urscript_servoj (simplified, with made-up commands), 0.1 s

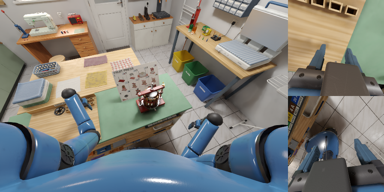R joints 40 -9 121 0 -112 -20, 300 -400 918, 0 0 -100, -34 -94 0, 94. L joints 36 18 94 1 -113 -11, 445 477 946, -2 -3 -100, 42 -91 2, 54. Torso joints 758. Base. Camera 102 1 1672, 56 1 -83, 1 -100 0
right: servoj([0.6980, -0.1606, 2.1099, 0.0004, -1.9524, -0.3487])
right: rq_move(0)
left: servoj([0.6272, 0.3111, 1.6337, 0.0127, -1.9774, -0.1903])
left: rq_move(110)
set_torso([0.758])
set_base([0.000, 0.000, 0.0000])

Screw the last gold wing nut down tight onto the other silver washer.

left: servoj([0.7602, 0.2673, 1.6679, 0.0038, -1.9610, -0.1374])
